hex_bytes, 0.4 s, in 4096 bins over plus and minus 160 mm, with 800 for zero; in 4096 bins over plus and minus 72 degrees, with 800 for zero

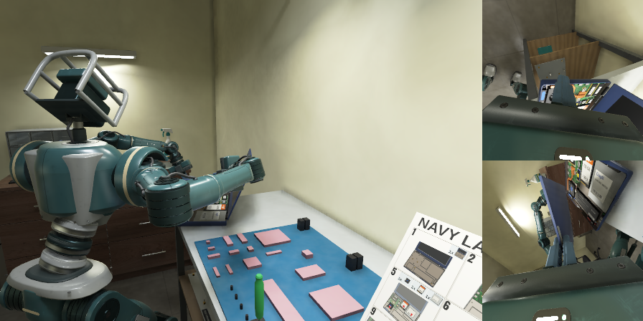R -84 263 938, -56 31 77, 13 95 -29, 5. L -273 435 1398, 41 91 -10, 91 -40 5, 0. Base. Camera 490, 0 21 98, 100 1 0

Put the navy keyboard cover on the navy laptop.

800800800800800800FFF82E77F927800800800FEF800800800
